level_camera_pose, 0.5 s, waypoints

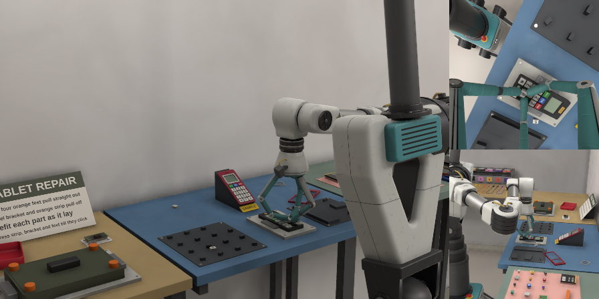R 160 605 1478, 0 100 -1, -56 1 83, 11, tips 0 -13 168, 10 6 167, -10 6 168. Base. Camera 608, 0 26 97, 100 1 0
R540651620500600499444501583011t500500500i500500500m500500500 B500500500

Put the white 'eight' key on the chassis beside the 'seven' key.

R539652620500600500443500582000t500502498i498499499m502499499
